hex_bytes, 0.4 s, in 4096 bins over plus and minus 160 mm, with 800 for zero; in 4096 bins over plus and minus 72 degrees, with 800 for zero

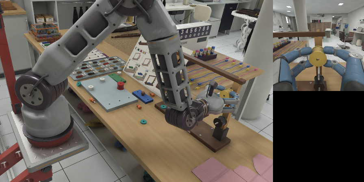R 370 398 694, 80 0 60, 60 -1 -80, 24, tips 18 -22 130, 18 19 130, -18 17 130, -18 -18 131. Base. Camera 648, 4 51 86, 100 -8 0

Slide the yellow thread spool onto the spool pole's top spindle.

8058038B9800801807ED48018137F68007E17F48007E47F48008147EF800800800
